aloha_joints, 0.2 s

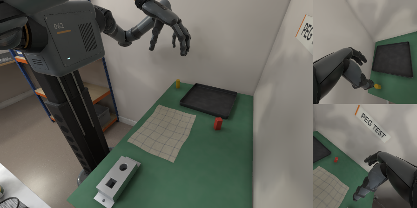R joints 91 49 -58 105 -112 94 -108, 505 16 461, 0 0 -100, 100 0 0, 96, tips 17 -13 122, 29 106 123, 6 107 125, -18 107 121. L joints -20 55 30 135 43 -92 45, 416 483 356, 0 -1 -100, -85 -53 0, 63, tips 17 -7 124, 27 -86 125, 6 -87 125, -16 -84 121. Torso joints 783. Base. Camera 681 -459 593, -36 74 -58, 91 41 -4
[-0.341, 0.958, 0.526, 2.358, 0.750, -1.607, 0.782, 0.66, 0.017, -0.007, 0.124, 0.027, -0.086, 0.125, 0.006, -0.087, 0.125, -0.016, -0.084, 0.121, 1.582, 0.849, -1.020, 1.833, -1.959, 1.638, -1.882, 1.00, 0.017, -0.013, 0.122, 0.029, 0.106, 0.123, 0.006, 0.107, 0.125, -0.018, 0.107, 0.121, 0.783, 0.000, 0.000, 0.000]

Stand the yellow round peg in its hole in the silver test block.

[-0.391, 0.909, 0.399, 2.314, 0.533, -1.564, 0.959, 0.57, 0.017, -0.010, 0.124, 0.027, -0.082, 0.125, 0.006, -0.083, 0.125, -0.016, -0.083, 0.121, 1.582, 0.850, -1.020, 1.833, -1.959, 1.638, -1.882, 1.00, 0.017, -0.013, 0.122, 0.029, 0.106, 0.124, 0.006, 0.107, 0.125, -0.018, 0.107, 0.121, 0.783, 0.000, 0.000, 0.000]
